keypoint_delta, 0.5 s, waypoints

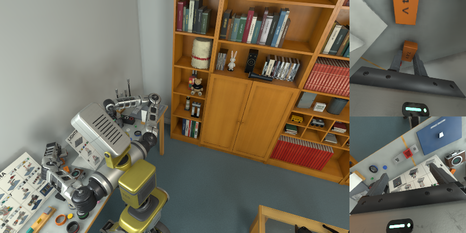R -372 949 1027, 0 100 0, -55 0 -84, 110. L -775 1197 979, -14 94 31, -91 0 -41, 30. Base. Camera 1227, 2 62 78, 100 -3 0

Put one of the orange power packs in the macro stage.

R500500500 L524440445513503493498506477 B500500500
